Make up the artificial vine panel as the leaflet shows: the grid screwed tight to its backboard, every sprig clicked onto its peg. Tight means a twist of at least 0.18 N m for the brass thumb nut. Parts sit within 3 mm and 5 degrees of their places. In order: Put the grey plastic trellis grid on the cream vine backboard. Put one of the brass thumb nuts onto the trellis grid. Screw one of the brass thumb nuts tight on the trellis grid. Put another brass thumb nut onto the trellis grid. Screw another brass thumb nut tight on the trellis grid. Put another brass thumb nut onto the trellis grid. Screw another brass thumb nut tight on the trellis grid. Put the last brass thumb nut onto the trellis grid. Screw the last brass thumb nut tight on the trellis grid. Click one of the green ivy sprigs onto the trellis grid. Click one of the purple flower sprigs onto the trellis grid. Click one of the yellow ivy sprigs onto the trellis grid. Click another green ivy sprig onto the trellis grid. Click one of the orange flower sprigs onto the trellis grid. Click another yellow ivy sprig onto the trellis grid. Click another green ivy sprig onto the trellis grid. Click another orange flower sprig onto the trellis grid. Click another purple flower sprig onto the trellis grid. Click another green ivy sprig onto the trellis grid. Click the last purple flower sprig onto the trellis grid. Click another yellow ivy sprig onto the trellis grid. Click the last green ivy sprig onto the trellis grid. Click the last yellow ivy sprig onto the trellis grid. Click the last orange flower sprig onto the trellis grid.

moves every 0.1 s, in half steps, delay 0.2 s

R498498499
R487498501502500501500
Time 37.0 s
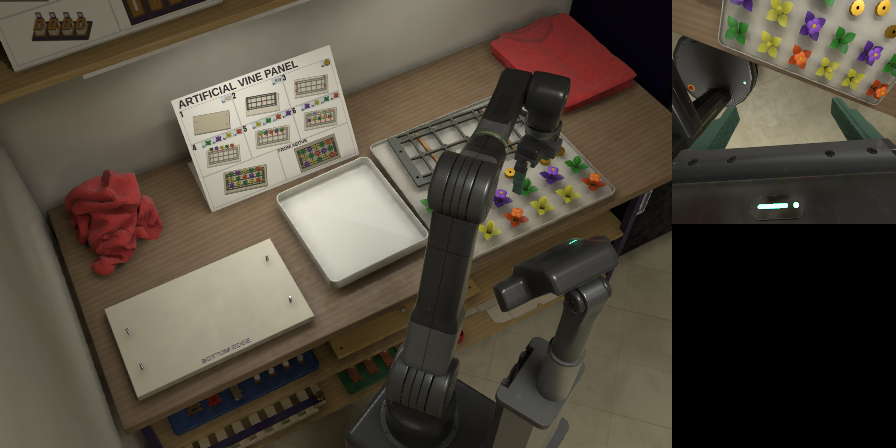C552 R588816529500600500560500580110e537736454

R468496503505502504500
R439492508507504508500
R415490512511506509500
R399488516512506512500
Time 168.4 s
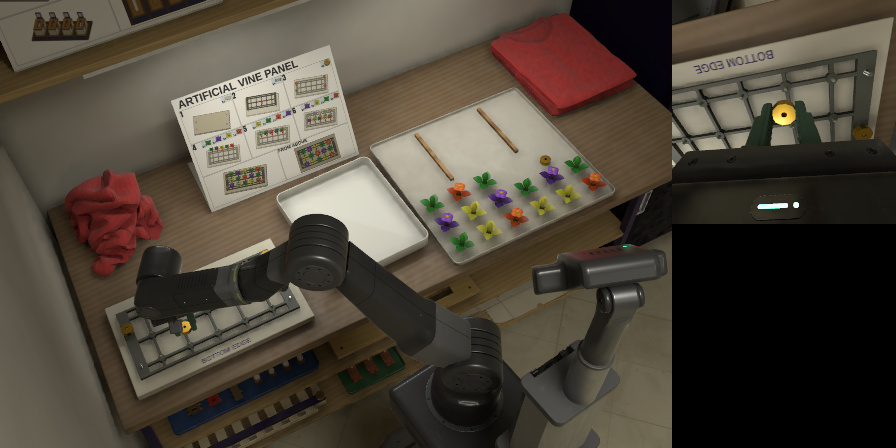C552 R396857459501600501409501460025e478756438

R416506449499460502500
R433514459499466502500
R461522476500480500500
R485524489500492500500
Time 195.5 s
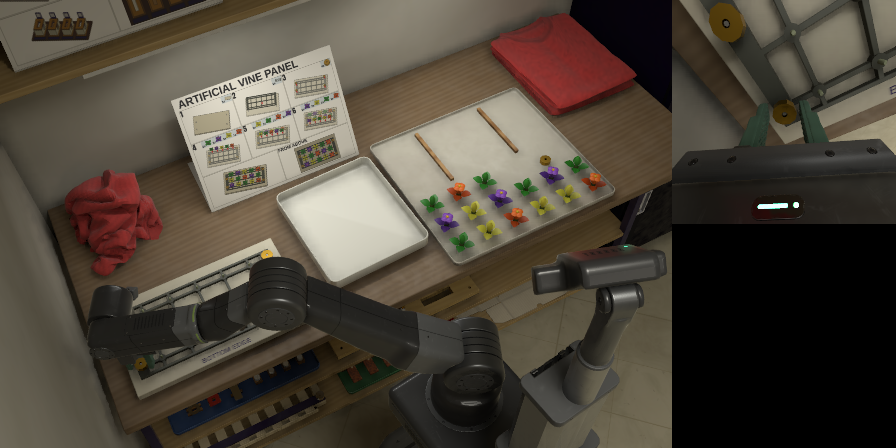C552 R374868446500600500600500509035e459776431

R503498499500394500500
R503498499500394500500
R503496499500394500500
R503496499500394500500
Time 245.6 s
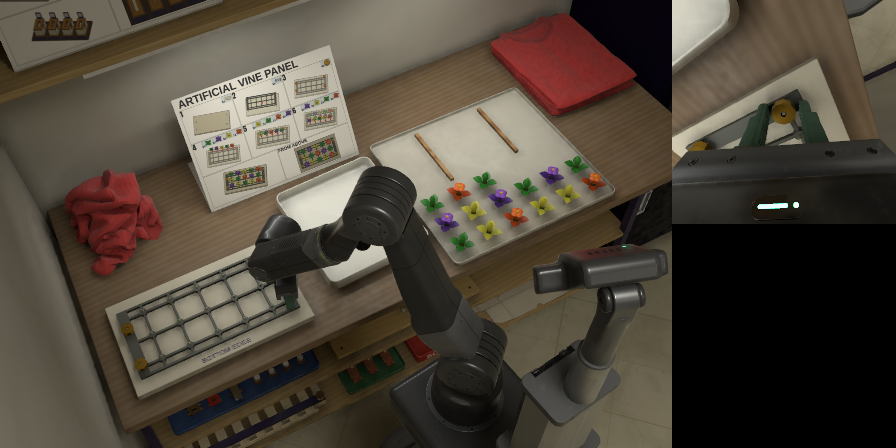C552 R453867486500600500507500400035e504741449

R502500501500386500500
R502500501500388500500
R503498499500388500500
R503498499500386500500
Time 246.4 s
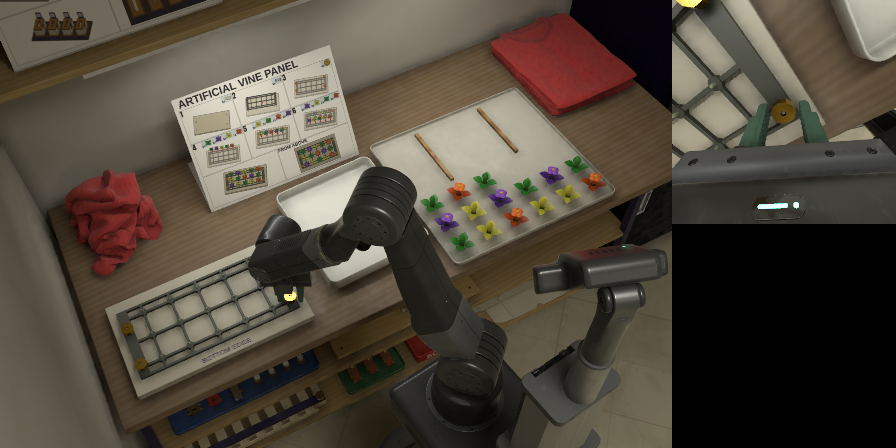C552 R453867486500600501600500507035e504740449

R503498499500386500500
R503500499500386500500
R502500501500388500500
R502498501501388498500
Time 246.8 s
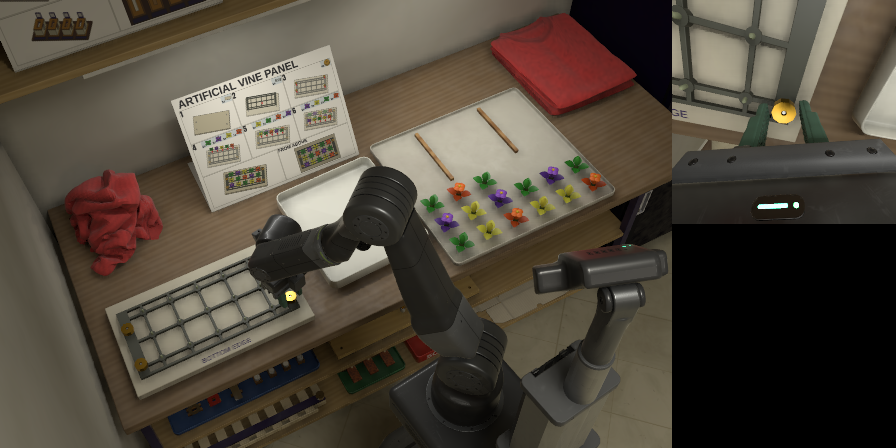C552 R453867486500600500561500579035e504740449

R502498501501388498500
R501500498500386500500
R503500499500386500500
R503498499500388500500
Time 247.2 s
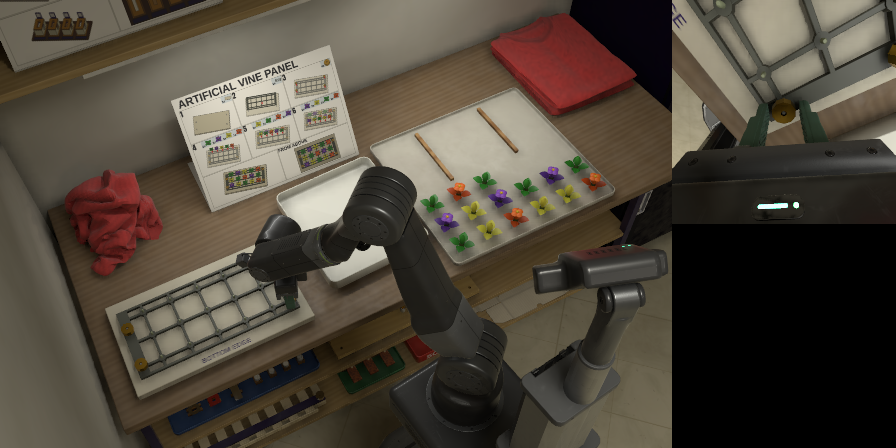C552 R453867486500600501483500598035e504741449

R502498501500388500500
R502498501500386500500
R503498499500386500500
R501498498500388500500
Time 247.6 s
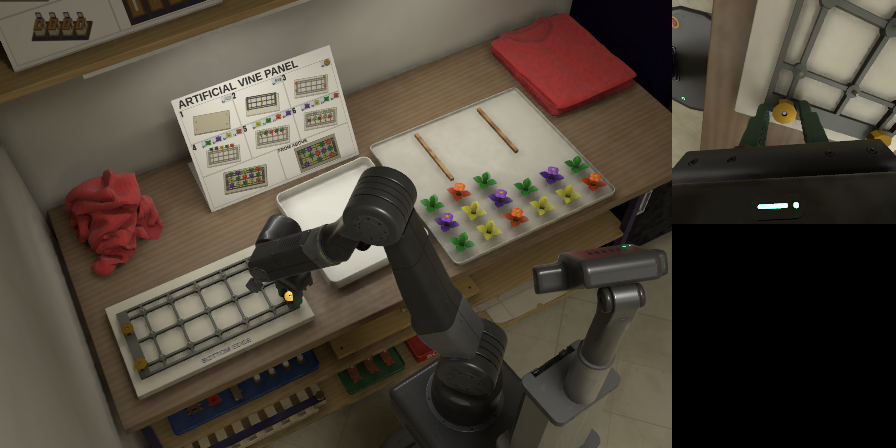C552 R453867486500600500415500553035e504740449

R501500498500388500500
R502500501500388500500
R502498501500394500500
R502498501500432500500
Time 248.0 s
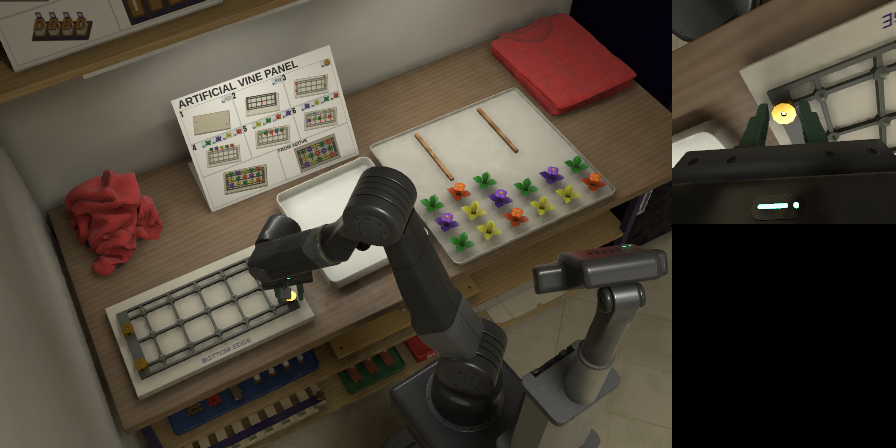C552 R453867486500600500404500472035e504741449

hold
hold
R503500499500500500484
hold
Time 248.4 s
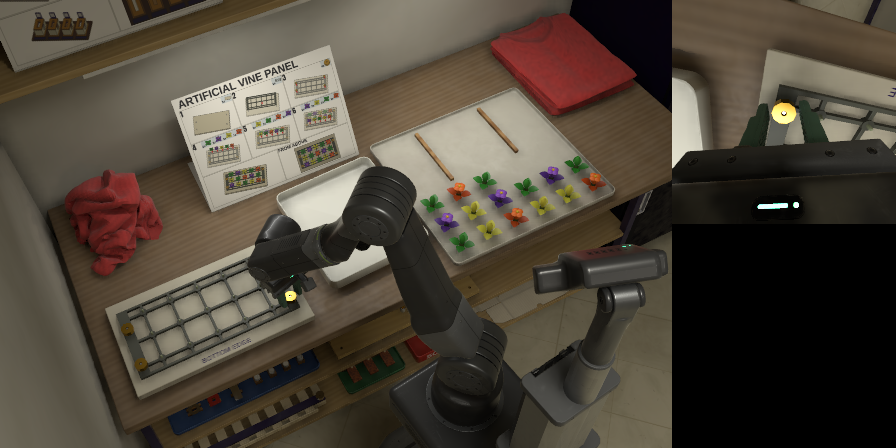C552 R453867486500600500430500429035e504741449

hold
hold
hold
hold
hold
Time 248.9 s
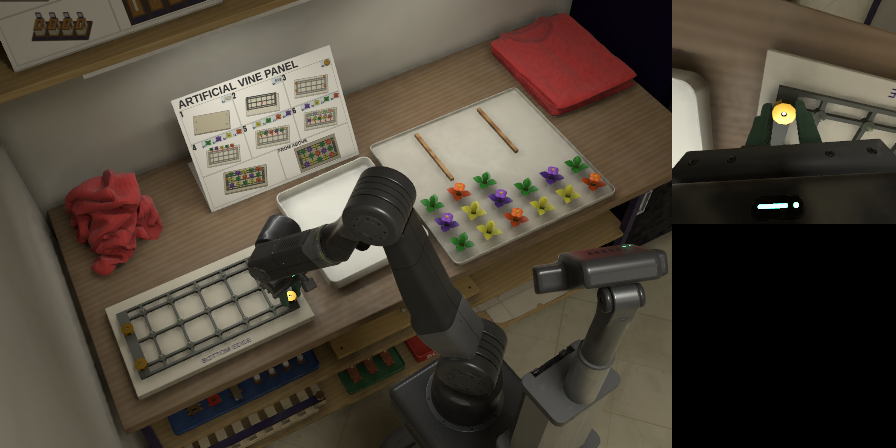C552 R453868486500600500430500429025e504741449

hold
R503498499500544500500
R503498499500588500500
R503498499500604500500
R502498501500606500500
R502498501502606501500
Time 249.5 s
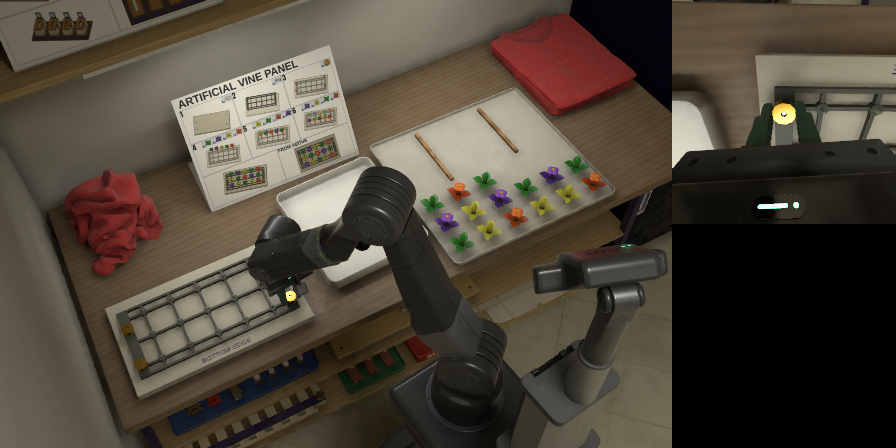C552 R453868486500600500411500454025e504741449

R502498501502606501500
R503498499500606500500
R503498499500606500500
R503498499500606500500
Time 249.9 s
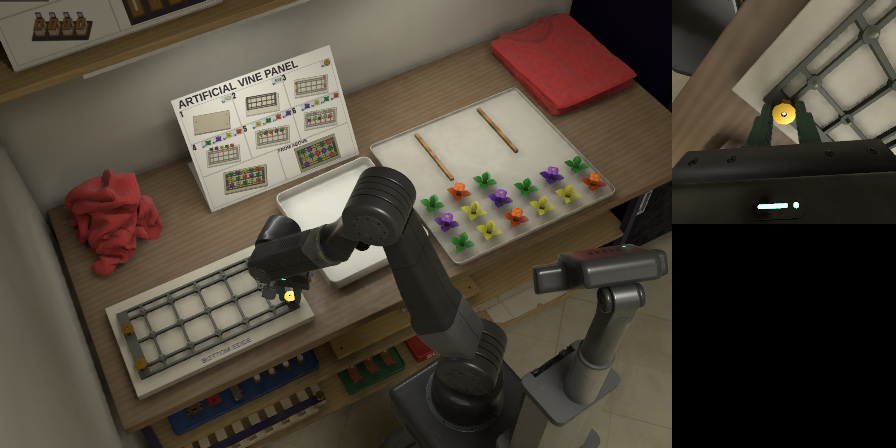C552 R453868486500600500405500530025e504741449

R503498499502606501500
R503498499502606501500
R503498499500604500500
R503498499500604500500
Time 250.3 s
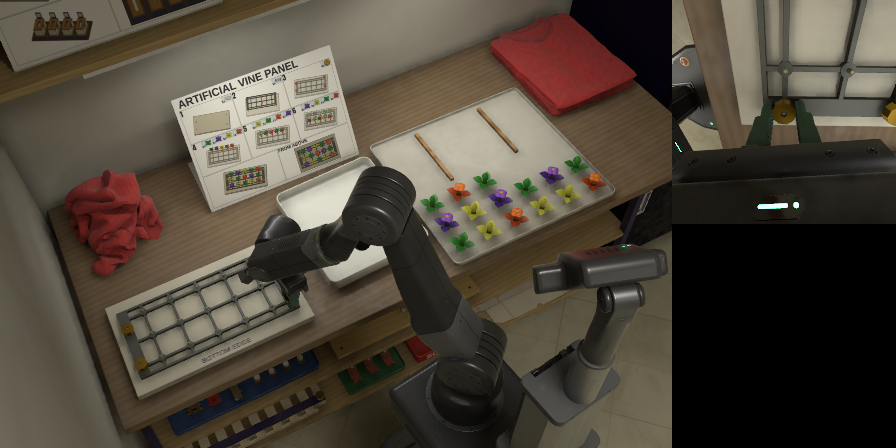C552 R453868486500600500454500589025e504741449

R503496499500606500500
R503496499502606501500
R503496499502606501500
R503496499500606500500
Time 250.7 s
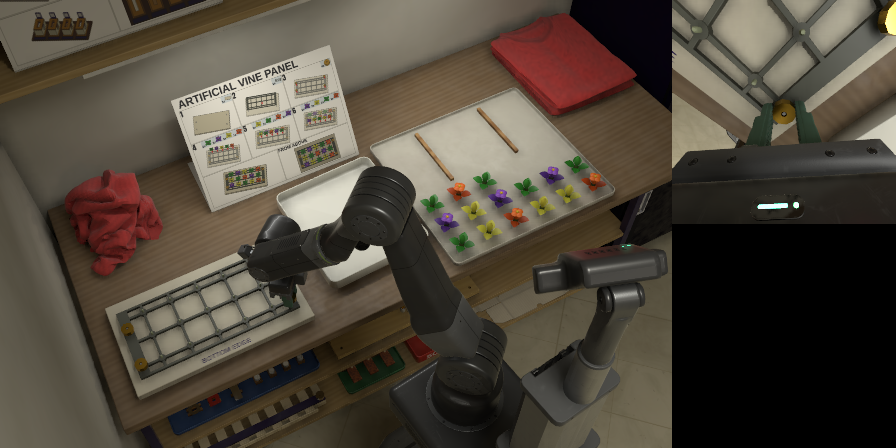C552 R453868486501600500530500595025e504741449

R503496499500606500500
R503496499500606500500
R503496499502606501500
R503496499502606501500
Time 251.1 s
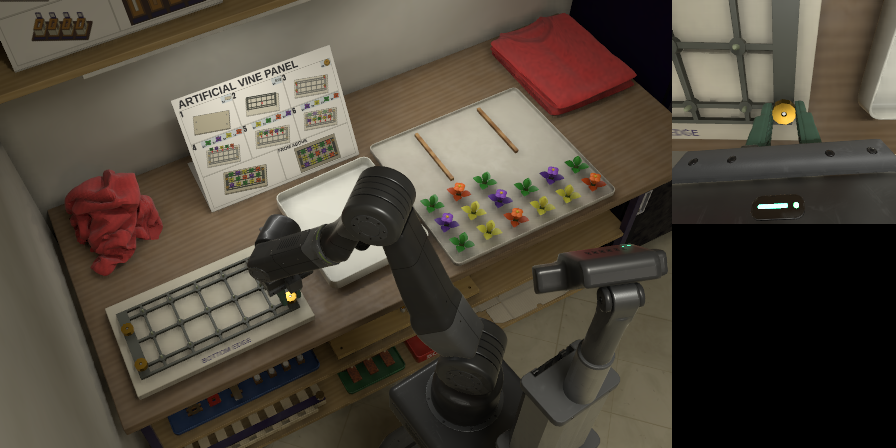C552 R453868486500600500588500547025e504741449

R503496499499606502500
R503496499499606502500
R503496499500606500500
R503496499500608500500
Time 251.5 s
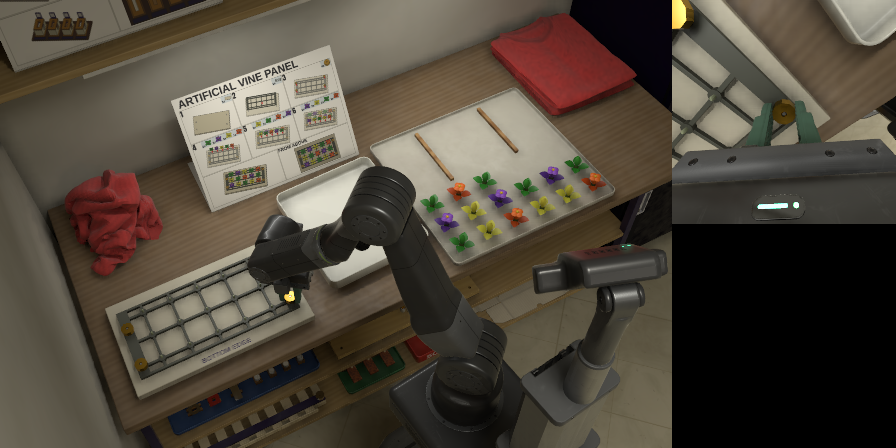C552 R453868486500600500596500471025e504741449

R503498499502602501500
R503498499502564501500
R503498499500524500500
hold
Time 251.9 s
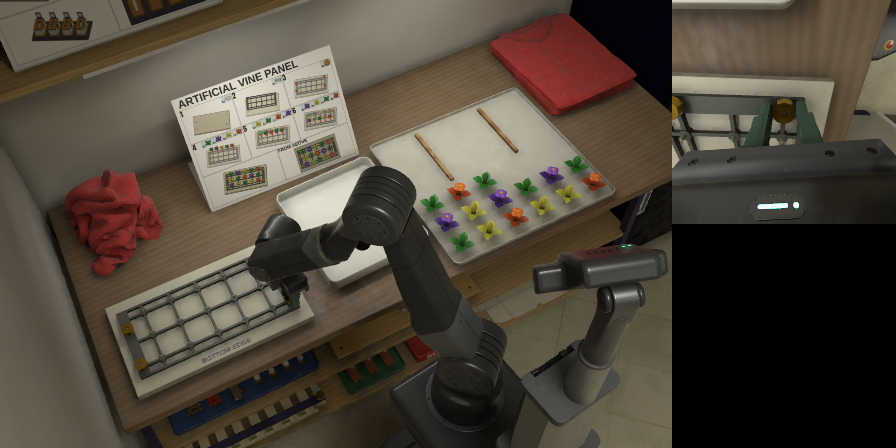C552 R453867486500600500549500413027e504741449

hold
R503498499500500500504
R503498499500500500516
hold
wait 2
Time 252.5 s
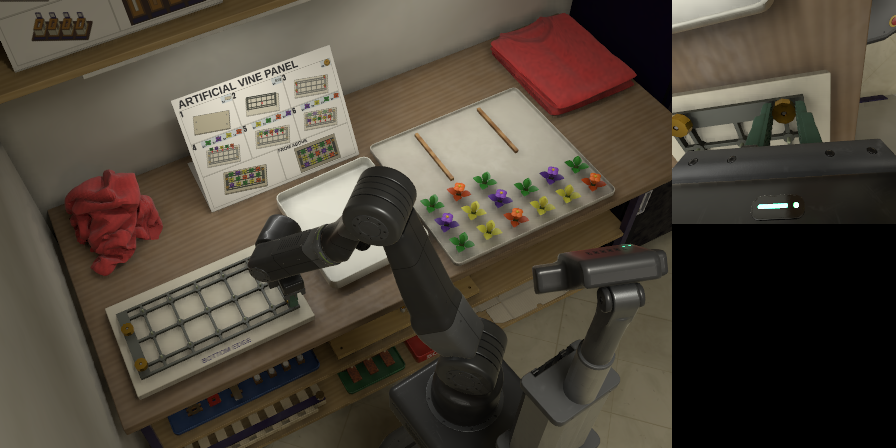C552 R453867486500600500539500408026e504741449

hold
hold
R502480501
R507462503500498500500
R527460519500488500503
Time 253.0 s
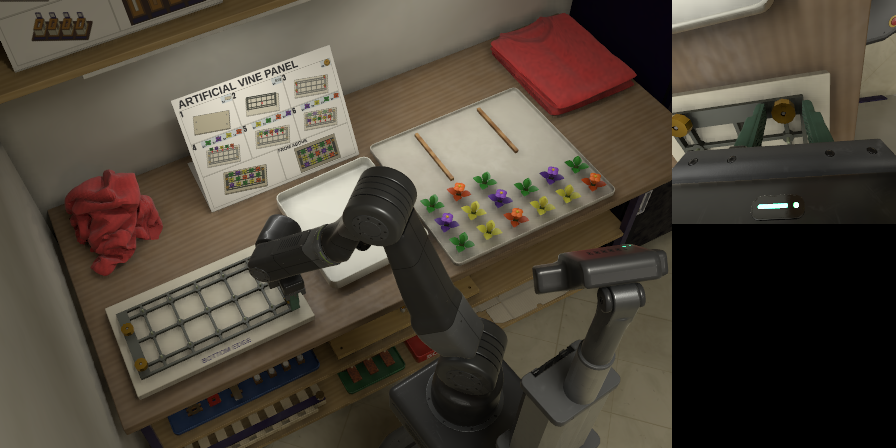C552 R453867486500600500539500408042e504740449

R548472535500474500500
R562484548500466500500
R569492556500462500500
R573498557500462500500
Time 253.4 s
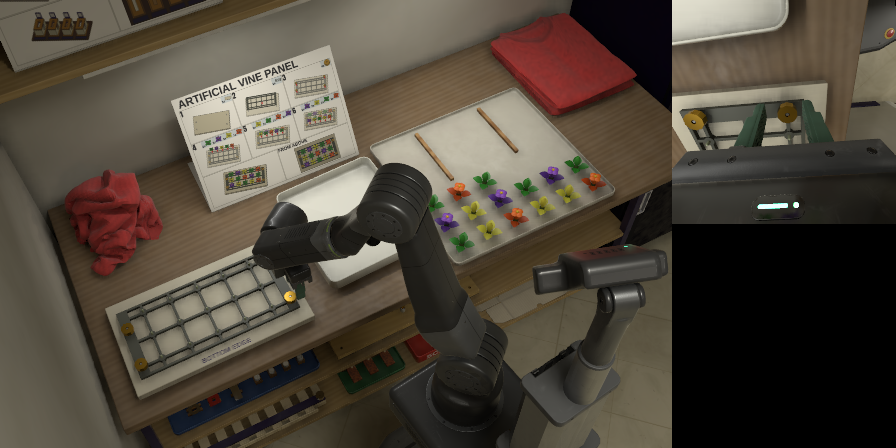C552 R458860490500600500548500412045e511738448

R573498557500462500500
R571498556501460498500
R572498555501460498500
R574498555501460498500
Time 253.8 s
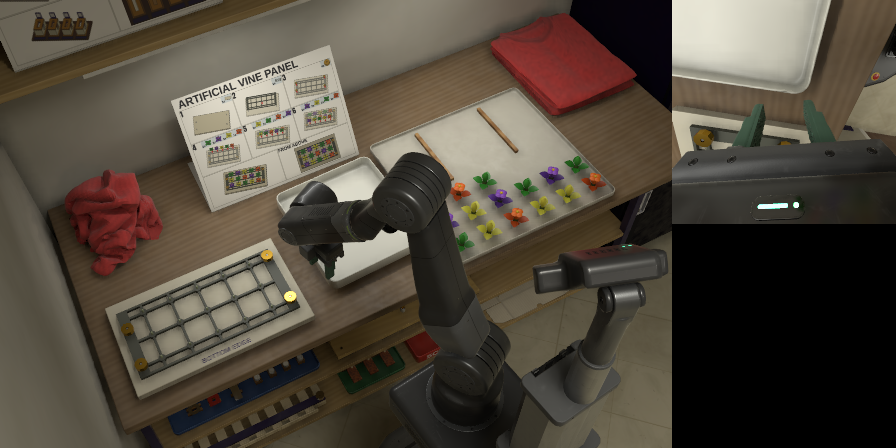C552 R473859502499600500571500429045e518736452

R574498555500462500500
R571498556500462500500
R571498556503460499500
R571498556503460499500
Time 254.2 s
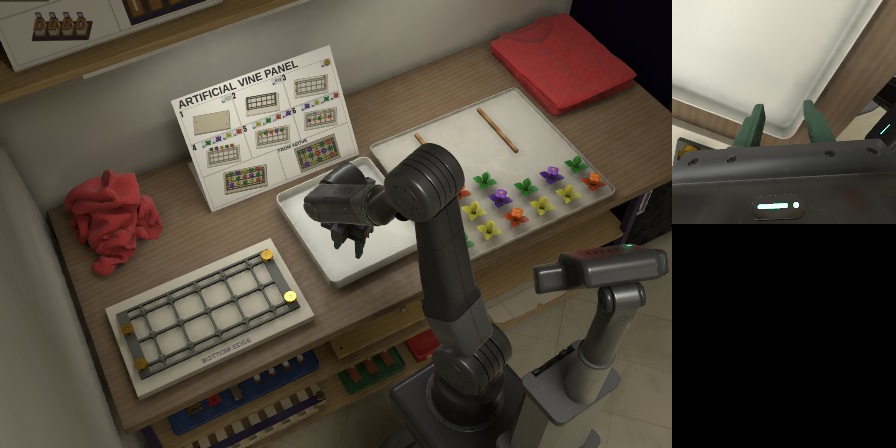C552 R489859514500600500588500453045e523736457

R572498555501460498500
R571498556501460498500
R571498556501460498500
R572498555501462498500
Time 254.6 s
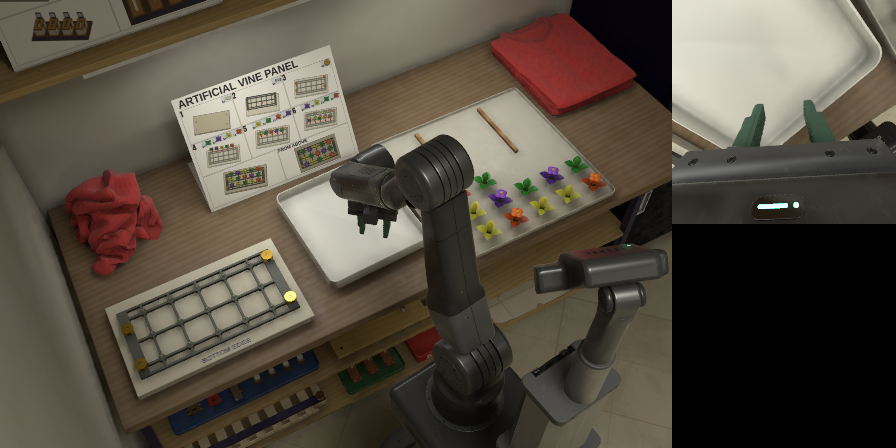C552 R504859526500600500598500480045e527736463

R572498555500462500500
R571498556500460500500
R572498555501460498500
R570498554501462498500
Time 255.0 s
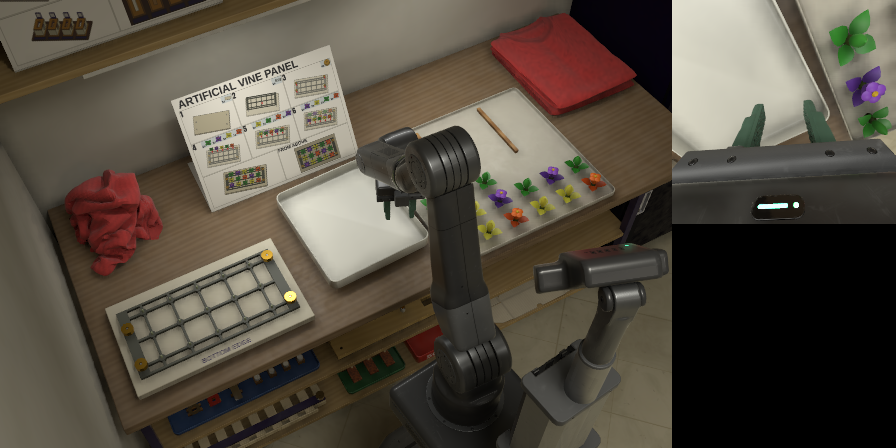C552 R519859538500600500600501509045e531738470

R566496552503464499500
R553498539503472499500
R535498525501480498500
R517498512
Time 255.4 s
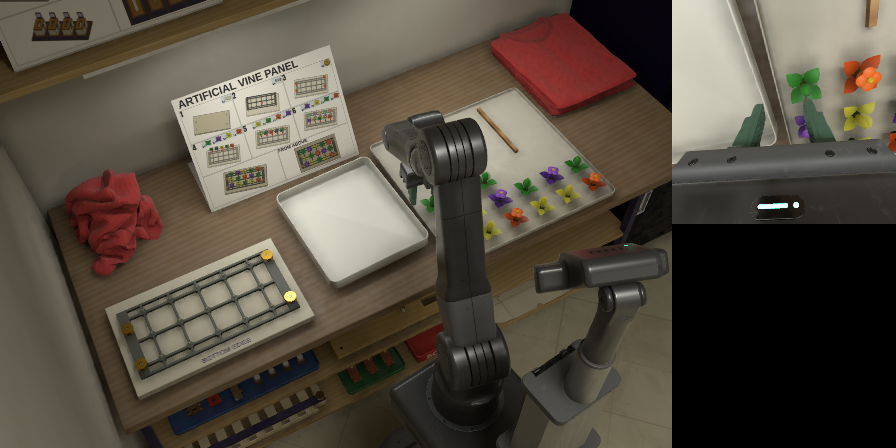C552 R534858550500600500593500537045e536741479

hold
R499498497500500500500
hold
hold
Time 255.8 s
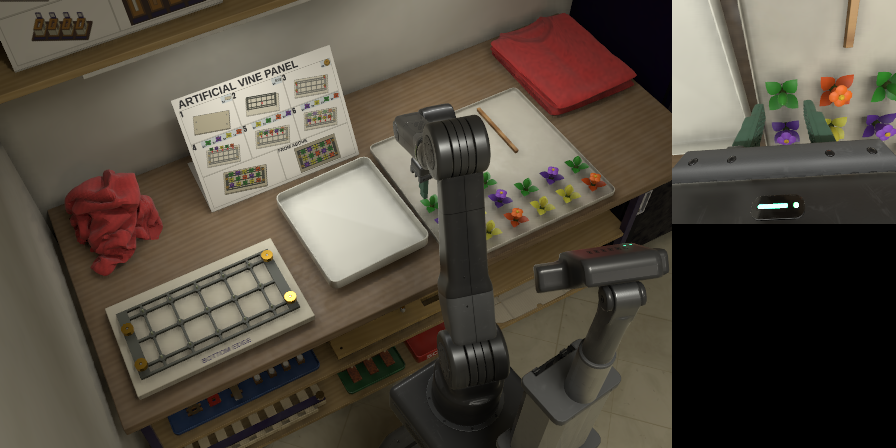C552 R539858554500600500589500545045e537742481

hold
hold
R500498496
R498498495
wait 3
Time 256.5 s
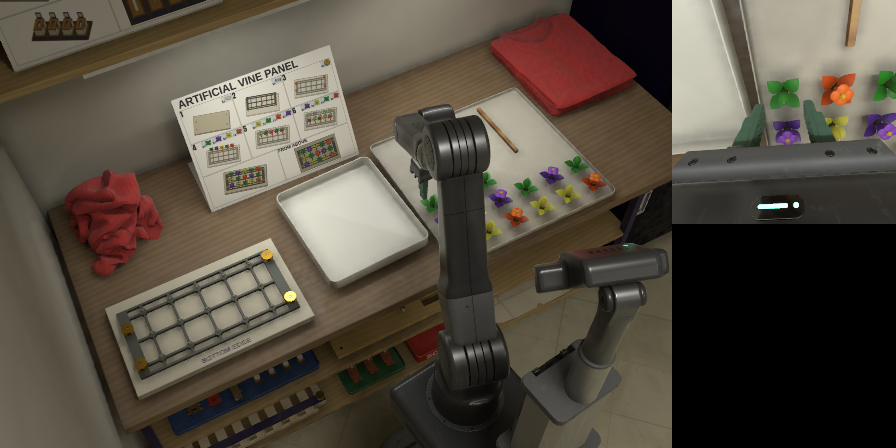C552 R539858554500600500589500545045e537742481

R501512498
R501526498
R501534498
R500534500
R500528500502500501500
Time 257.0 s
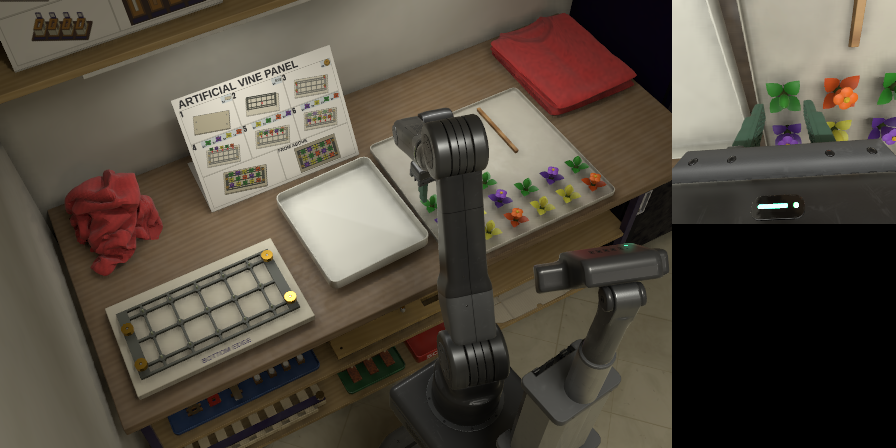C552 R539862554500600500589500545045e537743483

R501522498
hold
R499502497
R499498497
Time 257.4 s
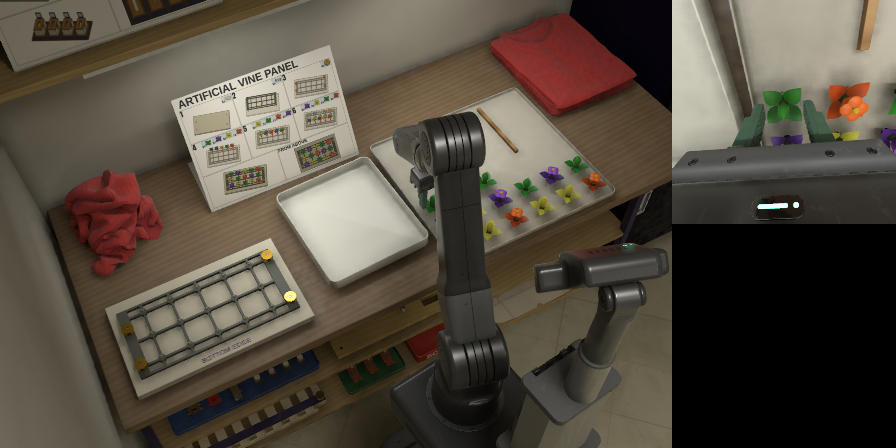C552 R539868554500600500589500545045e536745486

R499498497500500500460
R501498498500500500460
R501498498500500500460
hold
R499498497500500500461
hold
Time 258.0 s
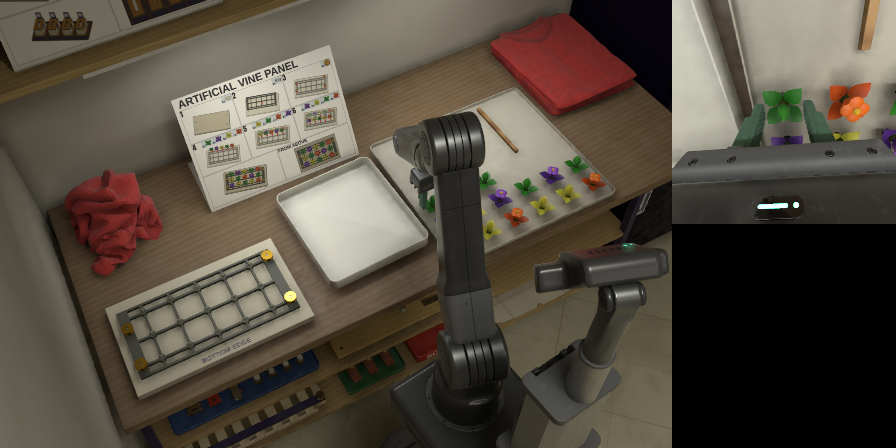C552 R539868554500600500589500545039e536745487

hold
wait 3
R501480498
R497460497
R479446488
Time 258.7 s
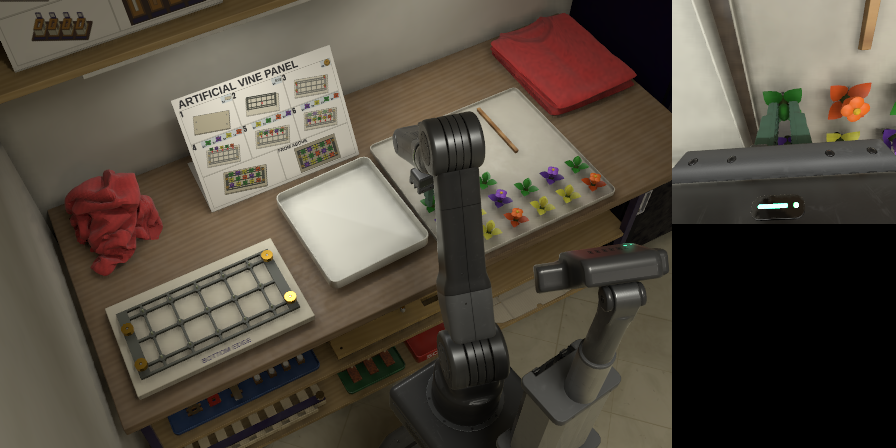C552 R539868554500600500589500545012e536745487

R457446478
R430462466
R408484456
R398496454
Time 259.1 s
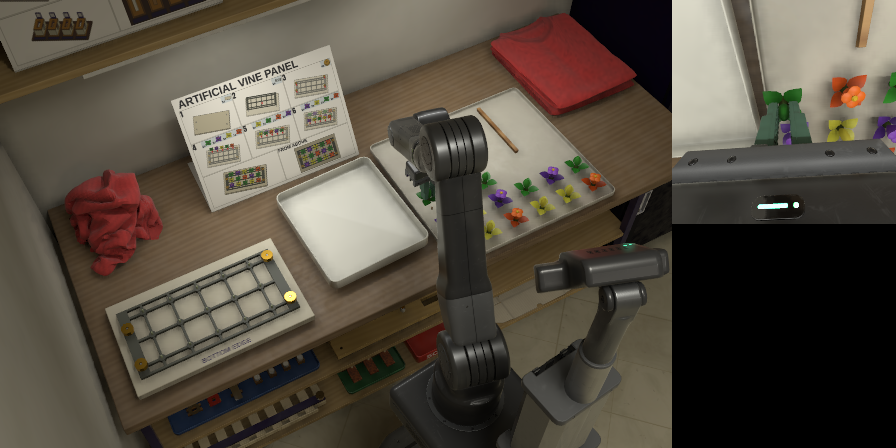C552 R534858552500600500589500545012e536742479

R398496454
R398496454
R396496453
R396496453
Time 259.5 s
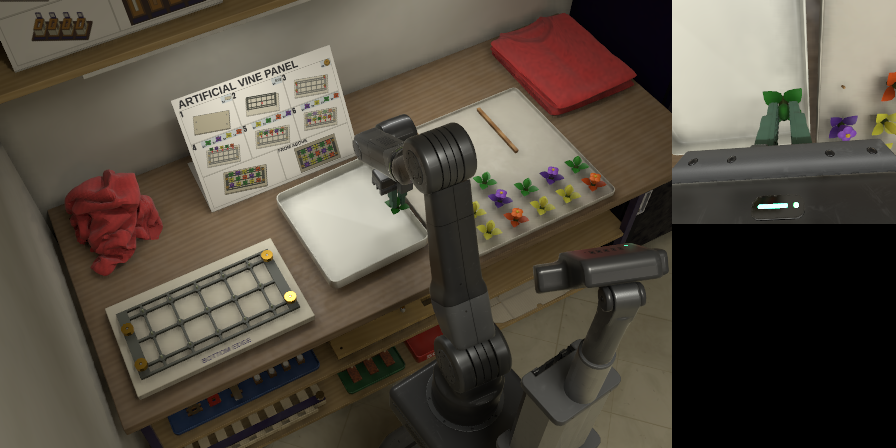C552 R514856543501600500589499545012e529739472

R398496454
R398496454
R398496454
R398496454
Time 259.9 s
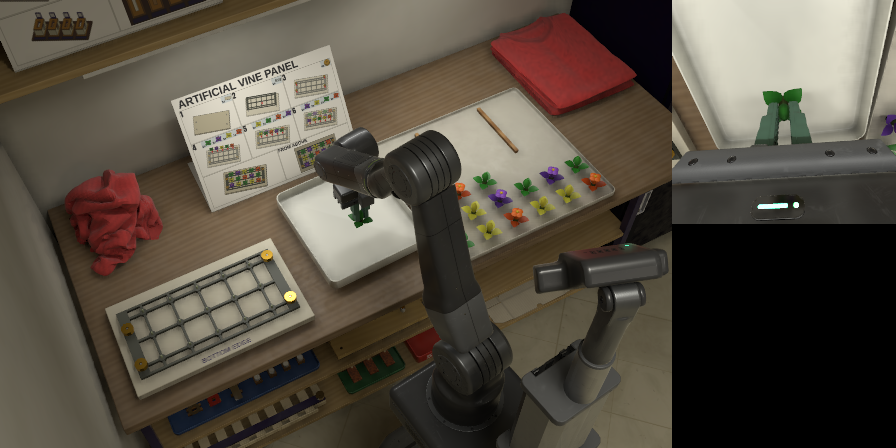C552 R491856533501600500589499545012e521739467

R398496454
R398496454
R398496454
R400496455
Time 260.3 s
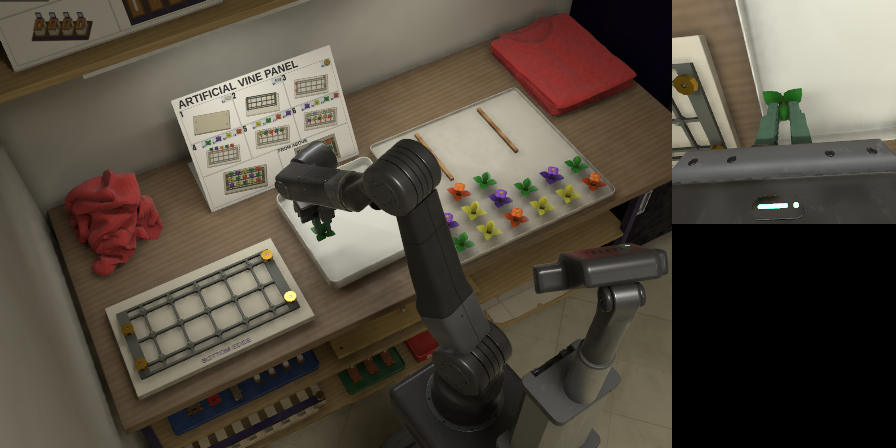C552 R469855523501600500589499545012e512741463

R400496455
R400496455
R400496455
R400496455
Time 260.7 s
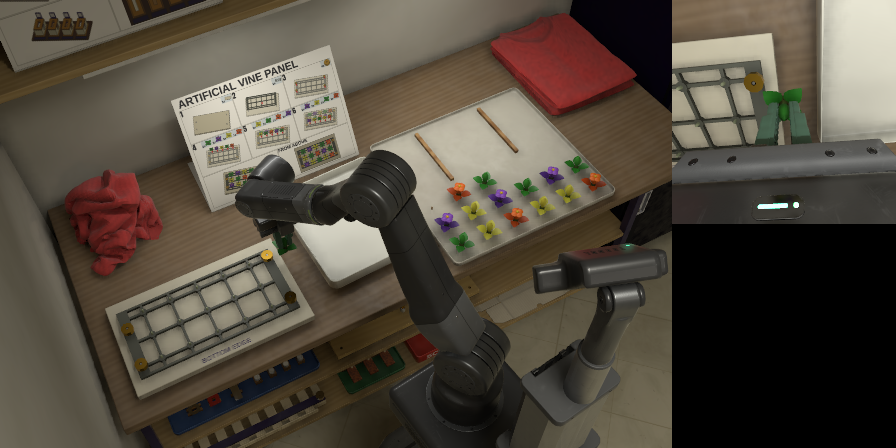C552 R447854514501600500589499545012e502744460

R400496455
R401496453
R401496453
R400496455
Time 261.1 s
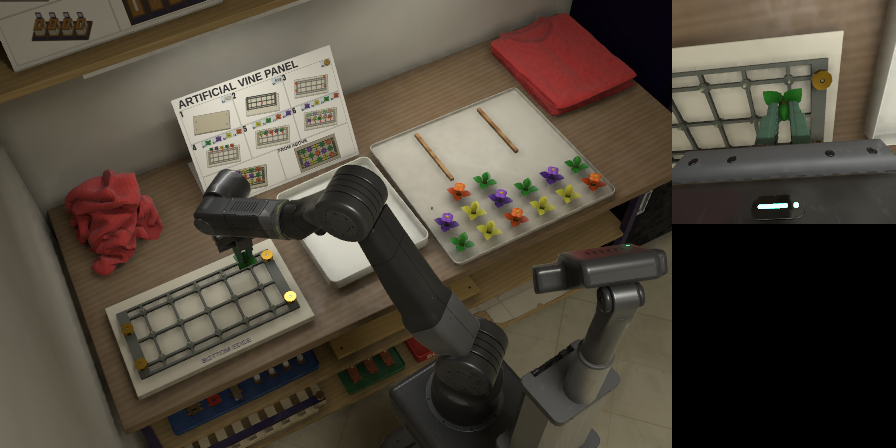C552 R425854504500600500589499545012e491750457

R400496455
R400496455
R400494455
R400494455
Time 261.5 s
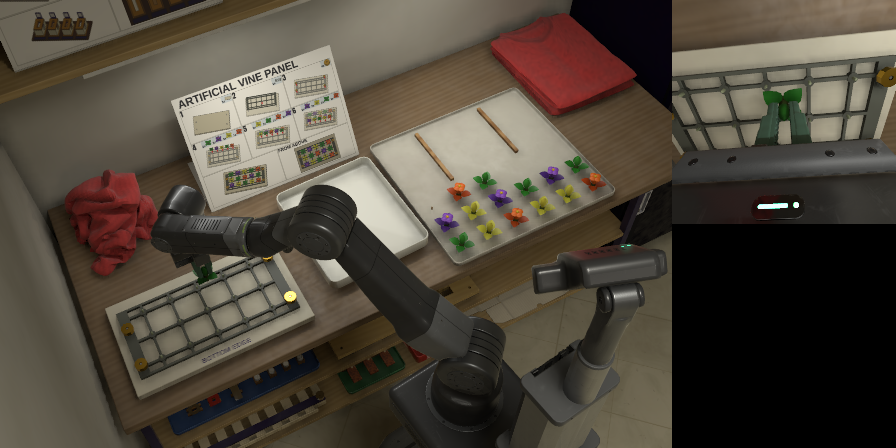C552 R403853494501600500589499545012e478758454

R402496455
R409500459
R423506465
R453514479
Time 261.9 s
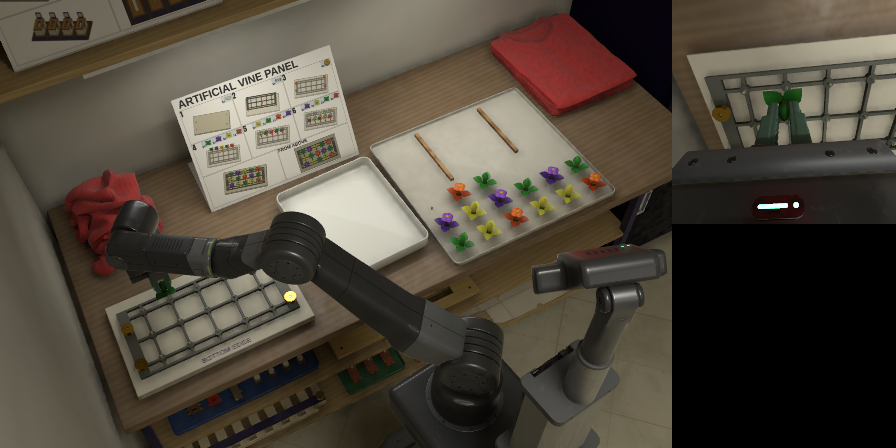C552 R381852485501600500589499545012e464772450

R482520492
R499512497
hold
R503498499
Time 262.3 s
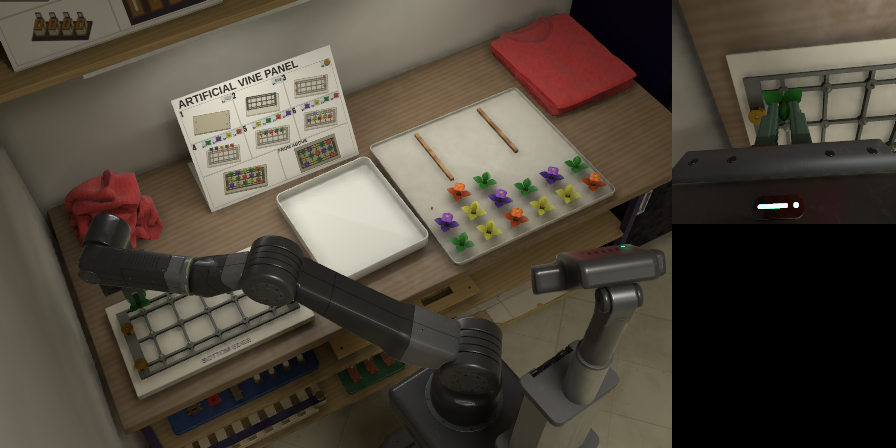C552 R369856480500600500589500545012e456784448

hold
hold
hold
R504496500
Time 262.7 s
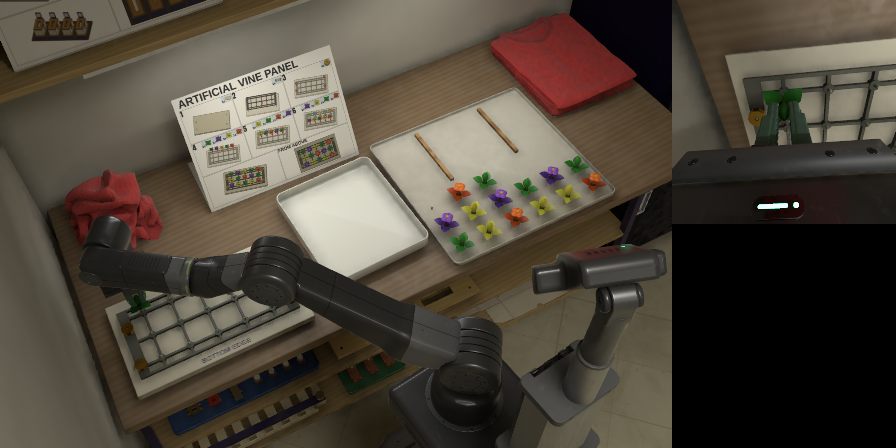C552 R369856480500600500589500545012e456784448

R505496502
hold
hold
hold
R501506498
